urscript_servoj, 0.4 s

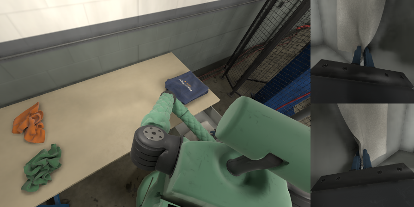R joints 56 58 -105 112 32 -29 -58, 591 -229 658, 35 42 -84, 54 65 54, 7. L joints 61 4 -119 104 43 -103 75, 446 -107 658, 35 41 -84, -54 -65 -54, 10. Torso joints 750. Base. Camera -87 214 1828, 56 10 -82, 30 -95 9
servoj([0.9739, 1.0200, -1.8320, 1.9586, 0.5572, -0.5027, -1.0141]) # right
rq_move(238) # right
servoj([1.0611, 0.0651, -2.0799, 1.8164, 0.7535, -1.7959, 1.3174]) # left
rq_move(233) # left
set_torso([0.750])
set_base([0.000, 0.000, 0.0000])

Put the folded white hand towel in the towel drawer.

servoj([0.9671, 1.0326, -1.8272, 1.9661, 0.5434, -0.4955, -1.0112]) # right
rq_move(180) # right
servoj([1.0591, 0.0567, -2.0801, 1.8166, 0.7523, -1.8078, 1.3247]) # left
rq_move(182) # left
set_base([0.000, 0.000, 0.0005])
